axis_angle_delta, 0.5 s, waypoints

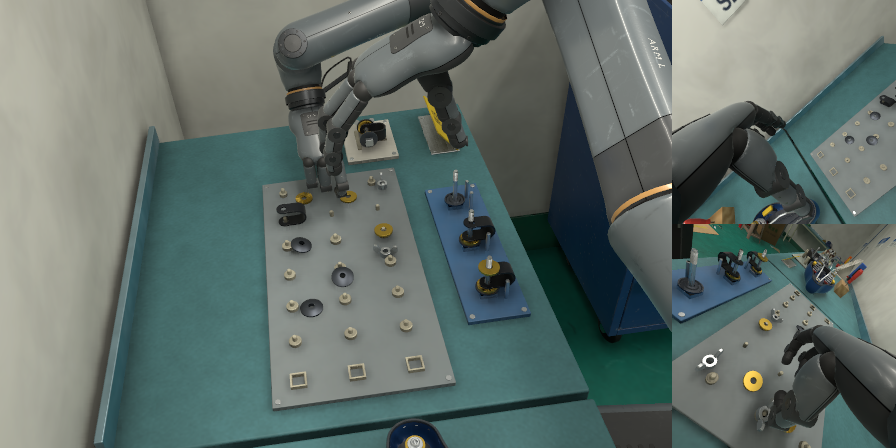R 598 -257 39, 0 1 -100, -20 98 1, 22, tips 17 20 107, 26 73 109, 6 44 75, -13 40 66. L 497 92 368, 0 0 -100, -100 0 0, 96, tips 17 13 122, 29 -106 123, 6 -107 125, -18 -107 121. Camera 516 642 753, 7 -75 -66, -100 -1 -8

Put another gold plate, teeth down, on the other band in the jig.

right position: -2.4 -1.0 -3.4; rotation: 0.04 1.00 0.07 0.3; gripper: 2.3; thumb: 0.0 -0.1 0.0; index: -0.1 0.0 0.0; middle: 0.0 0.0 0.0; ring: 0.0 0.0 0.0
left position: 0.0 0.0 0.0
